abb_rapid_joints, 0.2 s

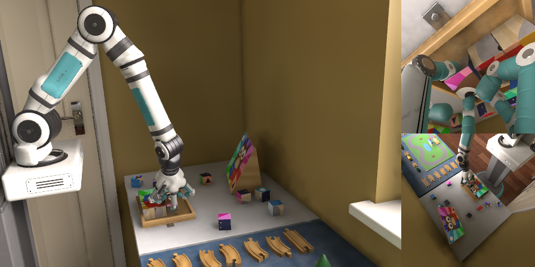R joints 13 32 129 50 33 -147, 446 18 58, 3 41 -91, 1 91 41, 36, tips 0 -31 147, 26 -8 108, 14 19 147, -13 20 148, -25 -8 108. Torso joints 632. Base. Camera 258 -1185 631, 24 93 -27, 96 -26 -6
MoveAbsJ [12.8,31.9,129.3,49.5,32.6,-147.1], vmax, fine, tool0;
g_MoveTo 36.4;
Set_thumb [0.0,-31.4,147.1];
Set_index [25.9,-8.2,108.3];
Set_middle [13.7,19.3,146.6];
Set_ring [-13.1,19.5,147.6];
Set_little [-25.4,-8.2,108.3];
Set_torso [631.8];
Set_base [0.0,0.0,0.0];

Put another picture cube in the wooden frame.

MoveAbsJ [12.6,32.4,129.6,50.5,32.0,-148.0], vmax, fine, tool0;
g_MoveTo 21.7;
Set_thumb [0.0,-18.2,141.4];
Set_index [26.0,-8.2,108.3];
Set_middle [11.4,8.3,142.0];
Set_ring [-11.5,10.3,144.1];
Set_little [-25.5,-8.2,108.2];
Set_base [-0.1,-0.2,0.0];
